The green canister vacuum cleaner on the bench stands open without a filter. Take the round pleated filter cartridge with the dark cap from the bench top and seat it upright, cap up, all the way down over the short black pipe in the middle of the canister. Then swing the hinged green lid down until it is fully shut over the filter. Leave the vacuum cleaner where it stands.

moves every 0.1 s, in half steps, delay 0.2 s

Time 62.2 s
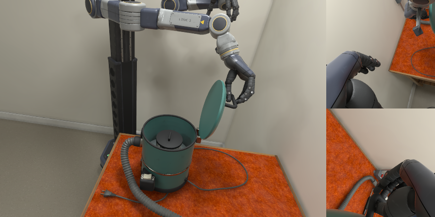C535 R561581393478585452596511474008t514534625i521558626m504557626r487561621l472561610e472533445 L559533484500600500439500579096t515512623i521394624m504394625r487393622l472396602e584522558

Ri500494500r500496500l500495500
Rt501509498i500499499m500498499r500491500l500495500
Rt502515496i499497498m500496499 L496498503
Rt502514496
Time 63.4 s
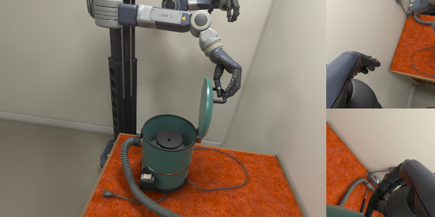C535 R548576395494586450596491475001t515536625i521549623m503555626r487554622l472551610e446530433 L559533484500600500439500579096t515512623i521394624m504394625r487393622l472396602e584522558

R415508510500502469500e381534494
R415518510499502470500
R415526510499502470500t500519493i500499500r501496499
R420534510499502470500
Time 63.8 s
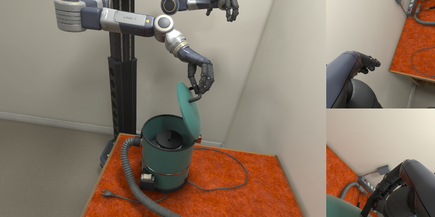C535 R529578397515584447592468475001t515536625i521549623m503555626r487553622l472551610e419538431 L559533484500600500439500579096t515512623i521394624m504394625r487393622l472396602e584522558

R422542509499502470500
R427550509497500470500t499518493r501495498
R434556508497500470500
R441562507499502470500
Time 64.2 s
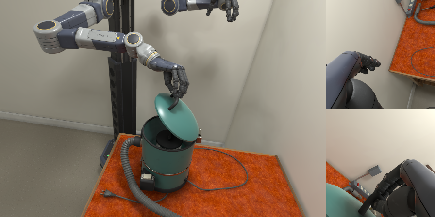C535 R513586399534576445582447477001t516536625i521549623m503555626r487553622l472551610e396562443 L559533484500600501439500579096t515512623i521394624m504394625r487393622l472396602e584522558

R448564506500502471500t498518493
R460556505501500476500i500497499
R471546504500500482500m501493497
R481534502501500489500t497518494
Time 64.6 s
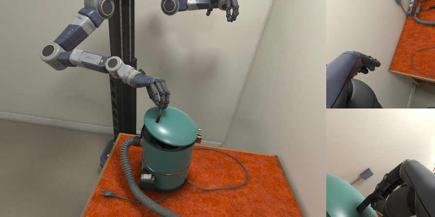C535 R504598400549566443568430478001t516536625i521549623m503555626r487553622l472551610e389587466 L559533484500600501439500579096t515512623i521394624m504394625r487393622l472396602e584522558

R486524502502500492500t497518493i499498499
R490518502501500494500
R492514503501500494500t496519493
hold
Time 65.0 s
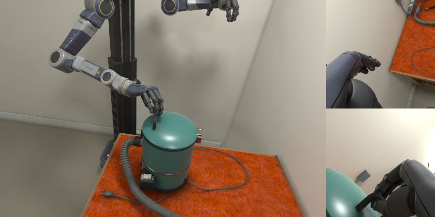C535 R501604401554561442563425479000t516536625i520548623m504554625r487553622l472551610e390594476 L559533484500600501439500579096t515512623i521394624m504394625r487393622l472396602e584522558

R495504502r502495498
R496504500t496517494m501493496
hold
Rt497512496i500498499m500494497r501495498
R495502502t499504499i500499500m499498500r500498499
Rt500499500i500501500m499501500r500501500l500501500
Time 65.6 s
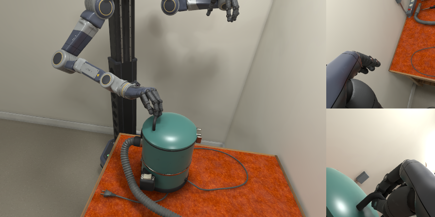C535 R501605401555560442561424480000t515537625i520549623m505555626r487555622l472551610e391595477 L559533484500600500439500579096t515512623i521394624m504394625r487393622l472396602e584522558

R495502502t500498500i500502500m500502500r500502500l500503500
R494500504t500497500i500503500m500503500r500503500l500504500
R494498504t500496500i500504500m500503500r500504500l500505500
R493494505t500489499i500513500m501508498r500513500l500516500
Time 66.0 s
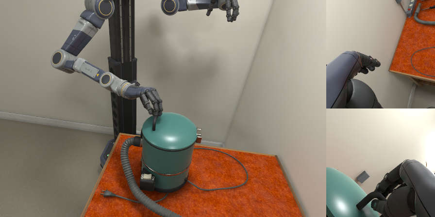C535 R500605401555561443562424479005t515535625i520552624m504559627r487557622l472553610e390594477 L559533484500600500439500579096t515512623i521394624m504394625r487393622l472396602e584522558

R486484515t500488500i500516500m501514498r501509499l500515500
R476470526t500491500i500517501m500511499r500509499
R467446535t500496500i500508501m500505500r500505500l500508499
R463426540
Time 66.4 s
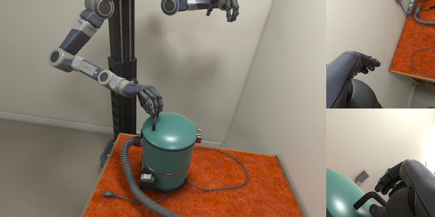C535 R497602404555561443562424479032t515523625i520569624m504572625r488568621l472569610e386592479 L559533484500600501439500579096t515512623i521394624m504394625r487393622l472396602e584522558

R468412538m500499500
R474408530
R481428522
R489454514
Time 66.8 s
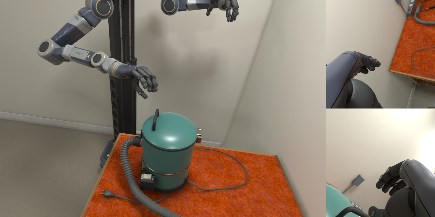C535 R491586411555561443562424479034t515522624i520572625m504572625r487572622l472574609e378585479 L559533484500600500439500579096t515512623i521394624m504394625r487393622l472396602e584522558

R494476508
hold
R499498502
hold
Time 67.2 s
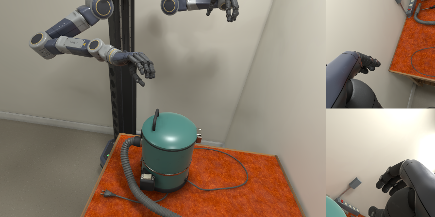C535 R489578413555561443562424479034t515522624i520572625m504572625r487572622l472574609e372577476 L559533484500600501439500579096t515512623i521394624m504394625r487393622l472396602e584522558

hold
hold
hold
R499500502
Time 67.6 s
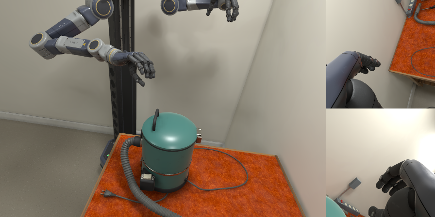C535 R489578413555561443562424479034t515522624i520572625m504572625r487572622l472574609e372577476 L559533484500600501439500579096t515512623i521394624m504394625r487393622l472396602e584522558

hold
hold
hold
hold
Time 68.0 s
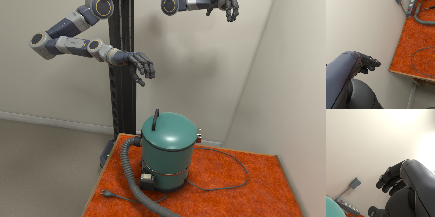C535 R489578413555561443562424479034t515522624i520572625m504572625r487572622l472574609e372577476 L559533484500600501439500579096t515512623i521394624m504394625r487393622l472396602e584522558

done
